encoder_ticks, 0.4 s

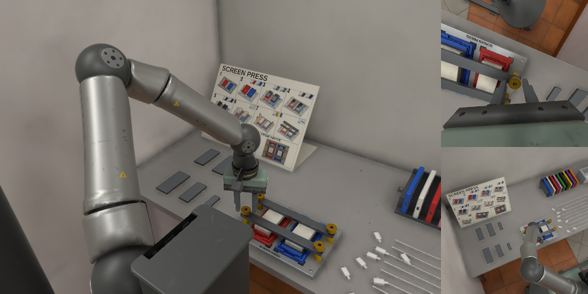R joints 33 48 -60 121 59 48 113, 109 -425 73, 0 -1 -100, 90 44 0, 34. Torso joints 527. Camera -318 177 757, 54 -64 -55, -79 -62 -5
2425,2590,1361,3427,2724,2599,3331,34,527

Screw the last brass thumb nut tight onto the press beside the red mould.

2337,2523,1227,3401,2608,2698,3411,34,528
